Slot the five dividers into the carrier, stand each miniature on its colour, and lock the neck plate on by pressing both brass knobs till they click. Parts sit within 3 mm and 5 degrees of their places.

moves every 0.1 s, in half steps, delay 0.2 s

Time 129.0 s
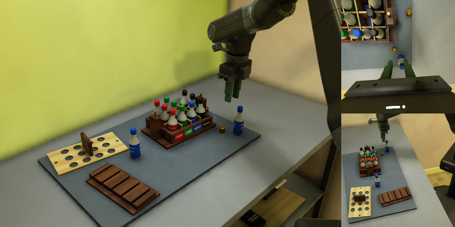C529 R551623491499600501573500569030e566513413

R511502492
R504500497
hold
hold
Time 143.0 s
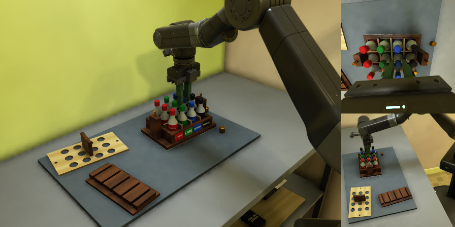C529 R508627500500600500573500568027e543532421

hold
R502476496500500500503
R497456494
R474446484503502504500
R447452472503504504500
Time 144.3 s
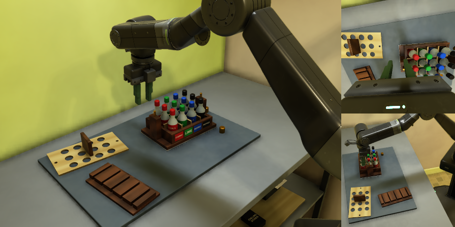C529 R469620483494599508578500562030e527532408

R403526453506506506500
R403526453506506506500
R405530454508506506500
R409532454506504506500
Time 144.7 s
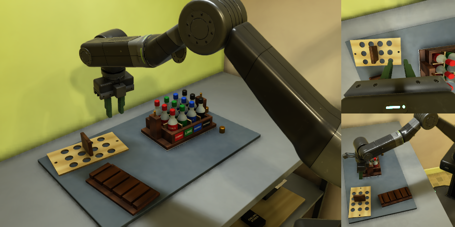C529 R448626473491599514581500558030e516540402

R427530463504502505500
R449528473
R474518484
R494506494
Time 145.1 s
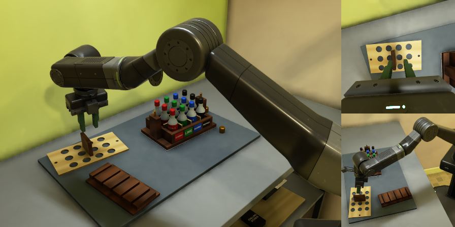C529 R431633465489598517583500556030e507550398

R501500498
hold
hold
hold
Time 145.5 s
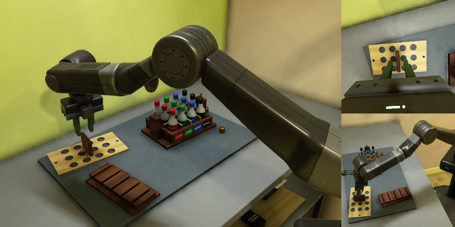C529 R430635465488598517583500556030e506551398

R503512499500502500500
R503530499
R503542499
R502540496
R502526496
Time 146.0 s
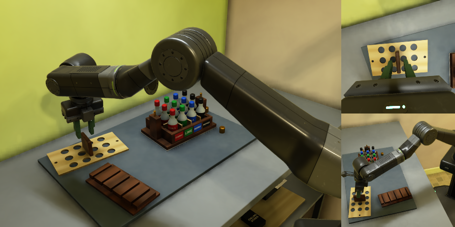C529 R430639465489598517583500556030e505554399

R501510498
hold
hold
R504496497500500500470
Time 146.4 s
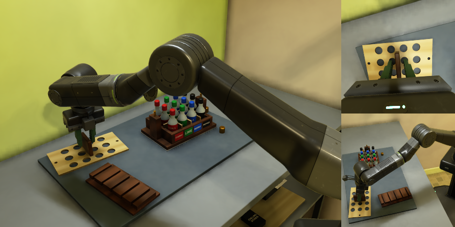C529 R430644465488598517583500556030e504556399

hold
hold
R501498498
hold
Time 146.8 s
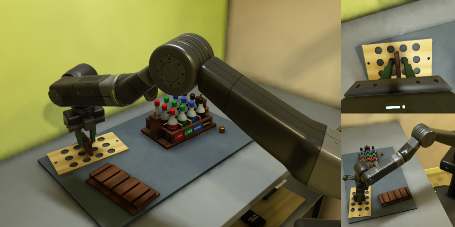C529 R430644465489598517583500556017e504556399

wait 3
R503478499
R504456500
R511426501502498501500
R520408504
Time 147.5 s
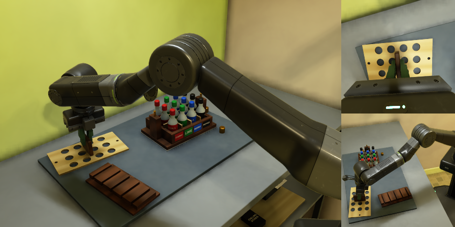C529 R430643465489598517583500556011e504555399

R535400512500498500500
R549406519498496499500
R563418527
R574432531500498500500
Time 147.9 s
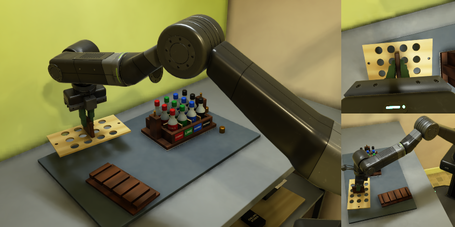C529 R436623467488598517582500557011e512542398

R586450534500498500500
R593462538500496500500
R597476540
R597486540500498500500
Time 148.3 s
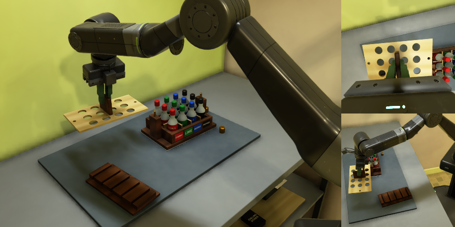C529 R450611473488598517581500559011e521532400

R598492541501496498500
R598496541
R598498541500498500500
R598500541500498500500
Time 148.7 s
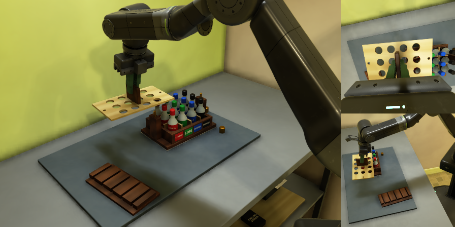C529 R473608484487598516579500561011e535522404

R598502541500498500500
R593506538500498500500
R576510531
R555512520
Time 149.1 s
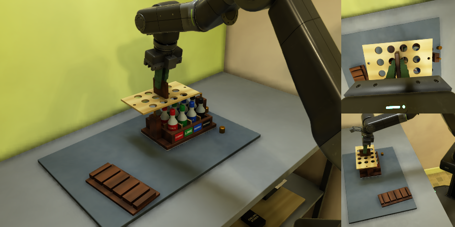C529 R492609492487598516578500562011e543519407

R529510509
R512504504
hold
hold
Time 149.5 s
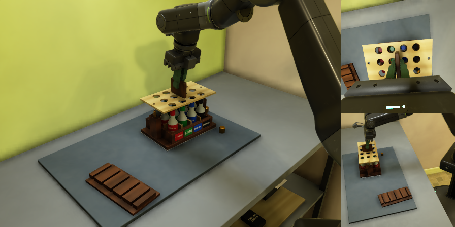C529 R504611497487598516578501563011e548518410

hold
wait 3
R502510496500498500500
R501520498
R501520498
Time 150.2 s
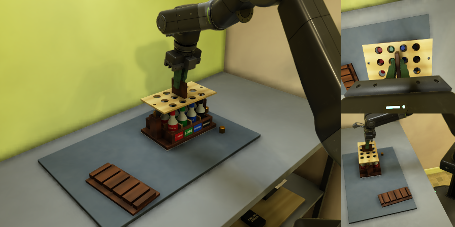C529 R504612497487598516578500563011e548518410

R501512498
R502508496
R502504496
hold
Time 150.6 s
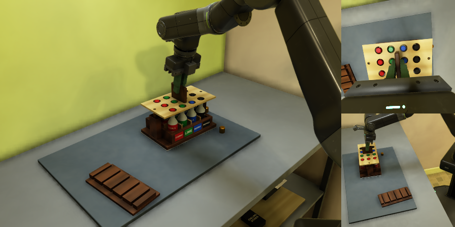C529 R504616497487598516578500563011e547520411

R503498499
hold
hold
R502510496
R502522496
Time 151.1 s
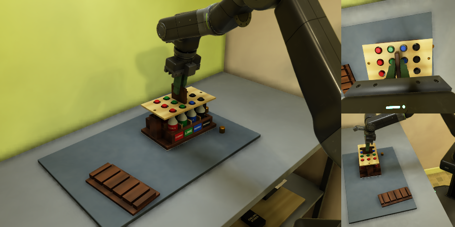C529 R504617497487598516578500563011e547520412

R501520498
R501508498502500501519
hold
R502500496500500500500
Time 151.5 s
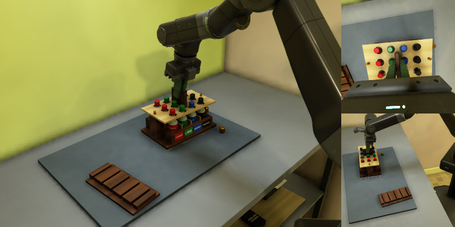C529 R504621497487598516578500563011e546521412

hold
hold
hold
R503478499500502500500
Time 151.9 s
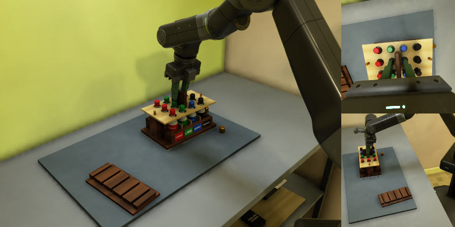C529 R504621497487598516578500563030e546521412

R504458500500506500500
R511442506498516499503
R518438514495526497500
R528456528495530497500
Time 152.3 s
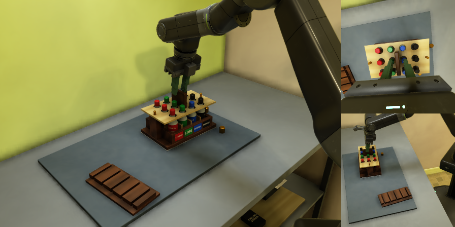C529 R505614498488598516581500558030e548519411

R536484539495532497500
R543510548493532496500
R542526549493534496500
R543532550495534497500
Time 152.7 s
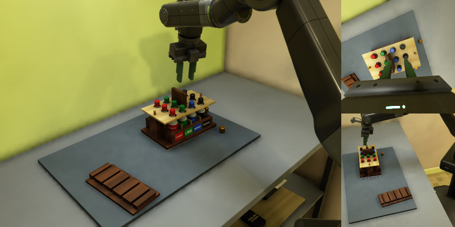C529 R511609506494599513593500538033e549523416

R543532548496534500500
R544530549494534499500
R543532548494534499500
R541536547494536499500
